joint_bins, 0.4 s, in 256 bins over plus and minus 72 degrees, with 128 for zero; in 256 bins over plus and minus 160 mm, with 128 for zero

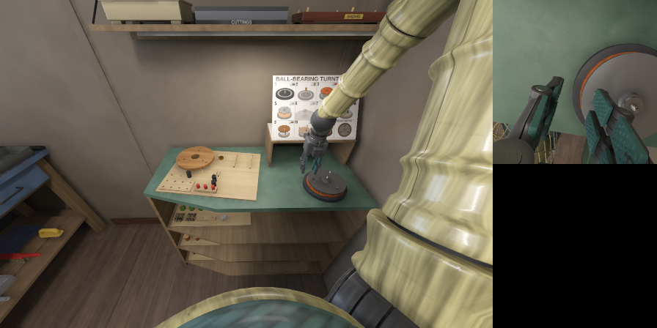R joints 161 24 -30 120 -19 -33 12, 519 -561 118, 0 0 -100, -54 -84 0, 40. Torso joints 634. Camera 126 -40 614, 69 -36 -63, -46 -89 0

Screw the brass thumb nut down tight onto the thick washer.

118 120 144 126 134 129 136 90 127
